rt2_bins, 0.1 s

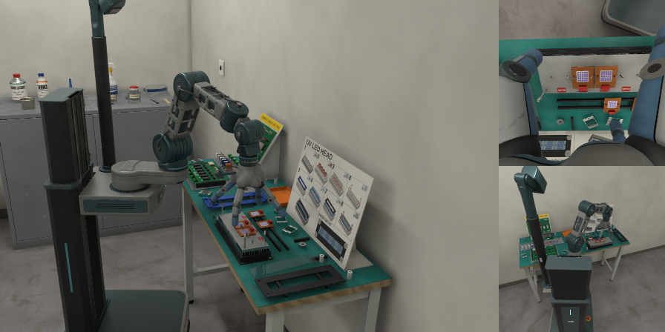R 496 -294 128, 0 0 -100, 46 89 0, 155, tips 0 -87 158, 123 0 139, 0 87 158, -123 0 139. Base. Camera 448 -1642 792, 4 93 -36, 100 -3 3

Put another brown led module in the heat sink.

0 128 129 129 128 128 128 39 128 132 128 128 128 128 128 125 128 128 128 128 128 128 128
